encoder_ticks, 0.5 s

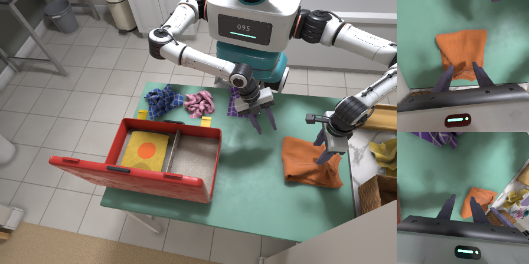R joints 100 1 -97 92 -86 56 68, 394 191 97, 7 47 -88, -43 81 40, 46. L joints 102 72 -95 104 95 -95 -40, 426 389 98, 0 0 -100, -95 -31 0, 60. Torso joints 283. Base. Camera 917 225 932, -43 -28 -86, -41 91 -9
3182,2060,949,3098,1075,2680,2817,46,3210,2869,962,3230,3133,968,1591,60,283,0,0,2048

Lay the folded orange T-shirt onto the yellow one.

3180,2035,928,3108,1010,2634,3002,46,3198,2885,973,3241,3123,970,1529,60,284,0,0,2048
